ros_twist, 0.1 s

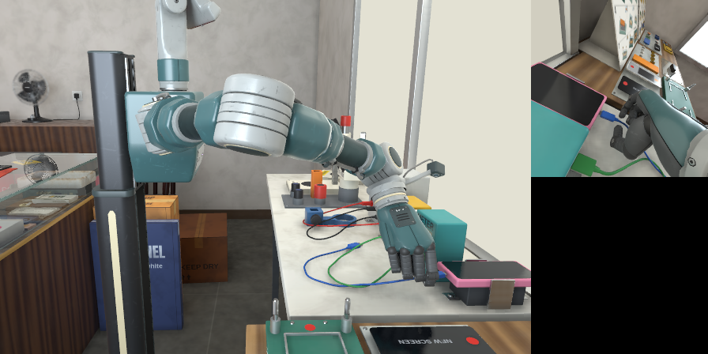R 537 -374 33, 21 0 -98, -2 -100 0, 6, tips 17 32 106, 18 62 108, 7 43 74, -10 40 66, -21 39 60. Base. Camera 233 -969 358, 5 97 -22, 100 -5 1

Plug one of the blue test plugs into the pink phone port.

twist: {linear: {x: 0.007, y: -0.009, z: 0.000}, angular: {x: 0.00, y: 0.00, z: 0.00}}
gripper: {position: 0.002}
thumb: {thumb_x: 0.005, thumb_y: 0.026, thumb_z: -0.015}
index: {index_x: 0.005, index_y: -0.026, index_z: -0.015}
middle: {middle_x: 0.000, middle_y: 0.005, middle_z: -0.011}
ring: {ring_x: 0.000, ring_y: -0.001, ring_z: -0.010}
little: {little_x: -0.002, little_y: 0.006, little_z: -0.015}
cmd_vel: {linear: {x: 0.000, y: 0.000}, angular: {z: 0.00}}
